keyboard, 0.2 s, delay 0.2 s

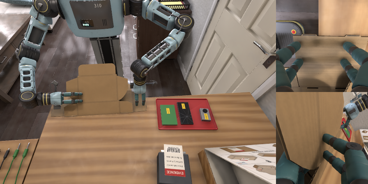R -311 613 434, 90 32 29, 43 -75 -51, 0, tips 19 -6 131, 19 7 130, -19 8 130, -19 -6 130. L 9 662 471, 0 100 0, 8 0 -100, 75, tips 19 45 131, 19 -46 130, -19 -46 130, -19 45 131. Base. Camera 1478, 0 79 61, 100 0 0

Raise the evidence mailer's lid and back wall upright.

R> f7 w2 k5 q1 j2 L> r1 x2
